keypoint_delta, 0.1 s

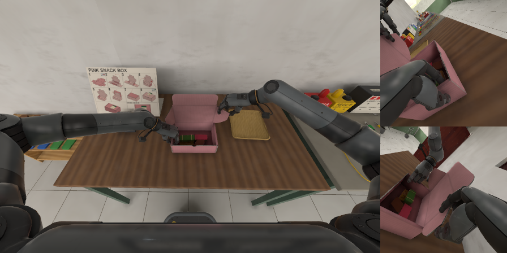R 172 460 458, -27 94 21, -93 -31 18, 20, tips 15 21 123, 26 71 125, 6 44 75, -13 40 67. L -93 593 367, 4 100 2, -100 4 -5, 0, tips 16 -36 124, 24 -56 123, 6 -45 61, -13 -42 57. Base. Head 0 52. Camera 1427, 0 78 62, 100 0 0

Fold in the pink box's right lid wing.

R496504490496497507508498516t503501501i500500500m500500500r500500500 L501515500499499496499500495t503484495i499509497m500501503r500501500 B500500500
